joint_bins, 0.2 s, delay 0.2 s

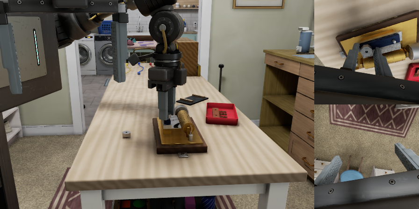R joints 146 28 -134 101 -70 44 -164, 500 -291 240, 0 0 -100, 71 71 0, 110. L joints 114 8 -109 94 -73 22 167, 519 66 79, 0 0 -100, 16 99 1, 30. Torso joints 636. Camera 700 -572 307, -29 91 -30, 95 31 0

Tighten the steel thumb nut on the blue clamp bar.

128 128 128 128 128 128 128 255 128 128 128 128 128 128 127 36 128
